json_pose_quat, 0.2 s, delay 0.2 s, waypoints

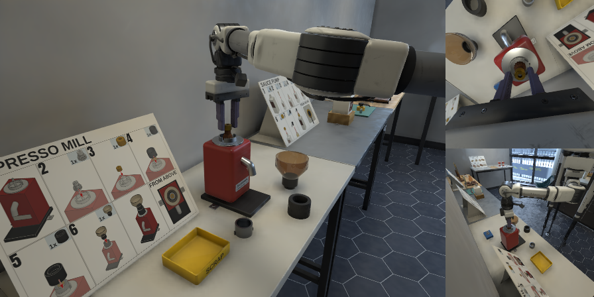R 848 -111 229, 0 1 -100, 50 87 0, 33. Camera 524 583 471, 41 -83 -38, -90 -44 -1
{"arm": {"position": [0.848, -0.111, 0.229], "rotation": [0.002, -0.257, -0.966, -0.003], "gripper": 0.033}}

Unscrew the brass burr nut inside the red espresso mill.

{"arm": {"rotation": [0.002, -0.258, -0.966, -0.003], "gripper": 0.000}}
